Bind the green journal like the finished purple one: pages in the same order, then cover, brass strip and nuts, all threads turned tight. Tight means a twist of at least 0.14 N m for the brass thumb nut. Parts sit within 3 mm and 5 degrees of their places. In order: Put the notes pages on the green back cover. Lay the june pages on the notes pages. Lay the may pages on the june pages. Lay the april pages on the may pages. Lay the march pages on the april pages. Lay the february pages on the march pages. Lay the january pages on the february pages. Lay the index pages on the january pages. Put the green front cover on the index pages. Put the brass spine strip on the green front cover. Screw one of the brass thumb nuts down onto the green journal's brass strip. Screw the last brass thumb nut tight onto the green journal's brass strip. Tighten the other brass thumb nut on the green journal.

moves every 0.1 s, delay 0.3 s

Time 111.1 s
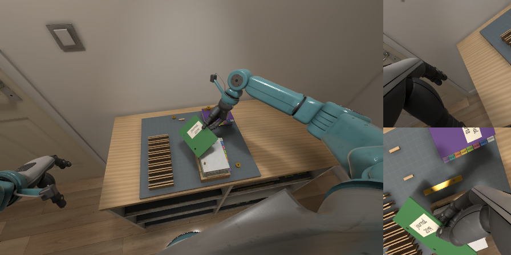C551 R517625342421543457538590521000t515539624i524553625m506553625e595577303 L410611285500600500539500408096t515512623i521394624m504394625e401604206 E477550

R525512476496515513500
R518510482497511510500
R510508490498506505500
R503506497
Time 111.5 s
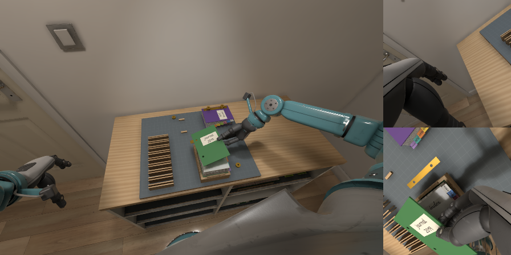C551 R530630331405520478519598505000t515539624i524553625m506553625e614570287 L410611285500600500539500408096t515512623i521394624m504394625e401604206 E477550

R500504500i498495498m500497499
hold
hold
hold
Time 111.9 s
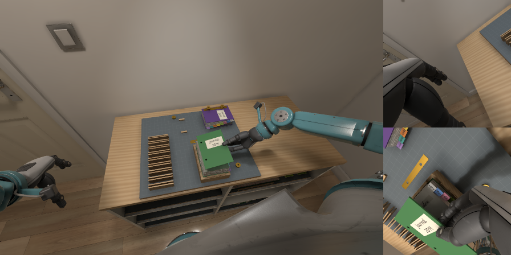C551 R532632329403515483515599503000t515539624i524553625m506553625e616568284 L410611285500600500539500408096t515512623i521394624m504394625e401604206 E477550

R498504499500500499500
R496507498499500498500
R497508498
R499509499
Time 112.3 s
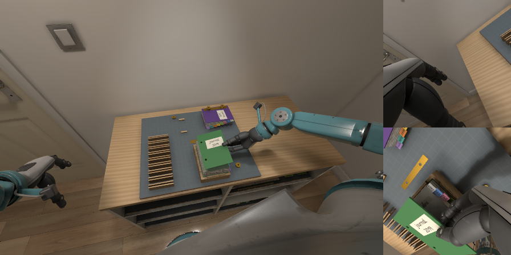C551 R532633329403516483516599502000t515540624i523553625m506554625e616569285 L410611285500600500539500408096t515512623i521394624m504394625e401604206 E477550

R500508500501500498500
R500505500501500496500
hold
hold
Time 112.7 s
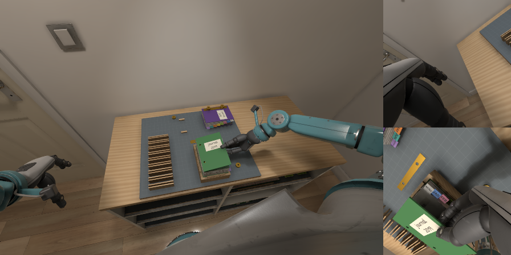C551 R531636328403517482517599502000t515540624i523553625m506554625e615571285 L410611285500600500539500408096t515512623i521394624m504394625e401604206 E477550

R500500500500500499500
hold
hold
hold
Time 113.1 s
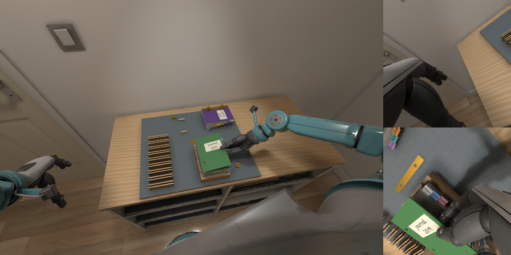C551 R531637329404521483520598503000t515540624i523553625m506554625e615571285 L410611285500600500539500408096t515512623i521394624m504394625e401604206 E477550

hold
Rt500504498i500498499m500498499
Rt499500500i500499500m500499500
Rt500499500i500501500m500501500
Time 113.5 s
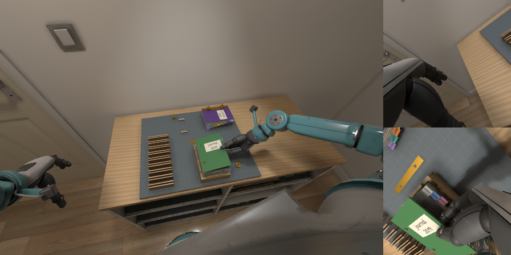C551 R531637329404521483521598503000t515540624i523553625m506554625e615571285 L410611285500600500539500408096t515512623i521394624m504394625e401604206 E477550

Rt500499500i500502500m500502500
Rt500498500i500503500m500503500
Rt500498500i500503500m500503500
hold
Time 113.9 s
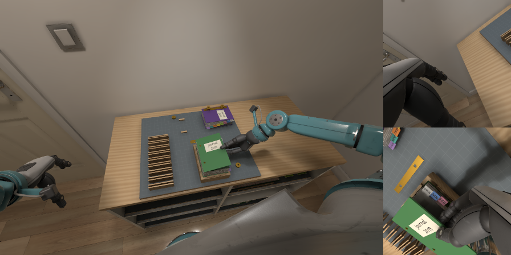C551 R531637329404521483521598503002t514538624i524554625m506555625e615571285 L410611285500600500539500408096t515512623i521394624m504394625e401604206 E477550

Rm500502500
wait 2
R501500500m500503501
R502500500
R504501501
R507502501
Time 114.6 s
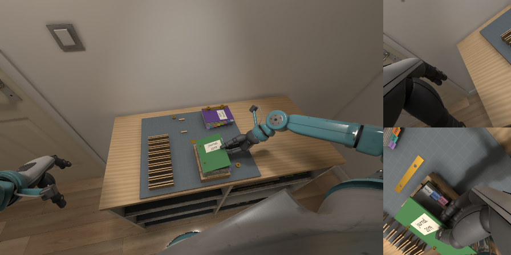C551 R531637329404521483521598503006t514536624i524557625m506556625e615571285 L410611285500600500539500408096t515512623i521394624m504394625e401604206 E477550

R509504502
R509504502m499500500
R510503502m500499500
R513500503
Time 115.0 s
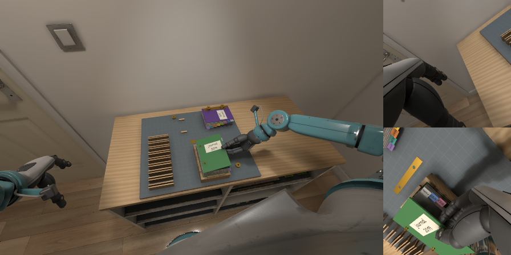C551 R533637329404521483521598502007t514536624i524558625m506559626e615570285 L410611285500600500539500408096t515512623i521394624m504394625e401604206 E477550

R514495503501500498500
R512488502501500494500i500501500
R508479501502500490500t501499500
R505471501503500485500
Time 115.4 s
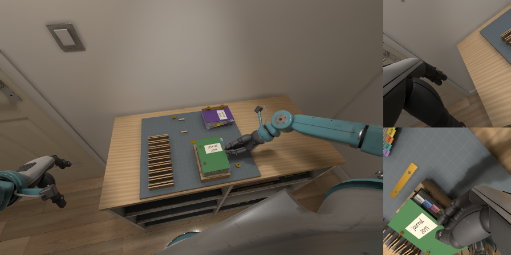C551 R538639330404521483521598502007t514536624i524558625m506558626e616569284 L410611285500600500539500408096t515512623i521394624m504394625e401604206 E477550

R502468501503499483500
R500471500503499482500
R499479500502500486500
R499490501501501493500
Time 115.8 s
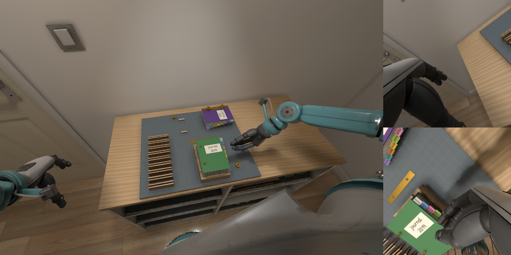C551 R542629330409539484538592506008t515535624i524558625m506558626e619555286 L410611285500600500539500408096t515512623i521394624m504394625e401604206 E477550

hold
hold
hold
Rt500499501i500503501m500500499
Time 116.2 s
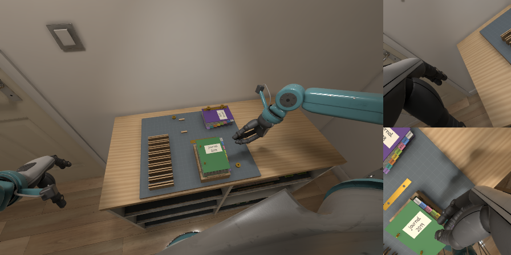C551 R542623331417554485553584508008t515535624i524558625m506558626e619554287 L410611285500600500539500408096t515512623i521394624m504394625e401604206 E477550

Rt500489502i500514503m500493492
Rt499473503i499531503m499484475
Rt500462500i493539499m500486460
Rt500464497i493533495m500494461
Rt501476495m501500476
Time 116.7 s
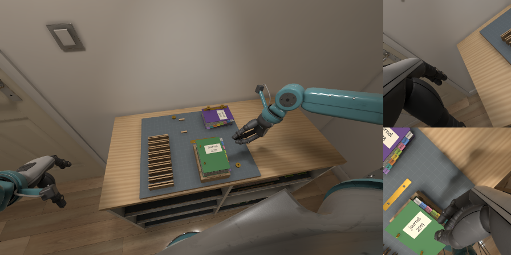C551 R542623331417553485553585508012t515533625i524563627m506556623e619554287 L410611285500600500539500408096t515512623i521394624m504394625e401604206 E477550

Ri497509497m501500490
Rm501500495
hold
Rt500499500m500501498
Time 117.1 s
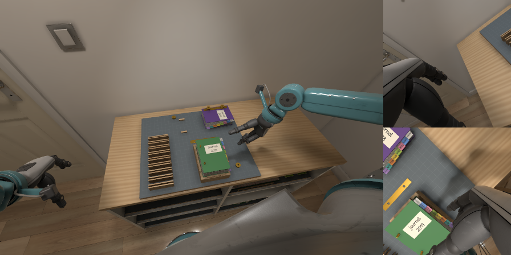C551 R542623331417553485553585508067t515491624i517602625m506543578e619554287 L410611285500600500539500408096t515512623i521394624m504394625e401604206 E477550

hold
R500500500500499500500t500510502i500497501
R498500502501493498500t500516502i499492502
R495499505502486496500t500516499i499489501
R492499508503479494500t500511495i500488500
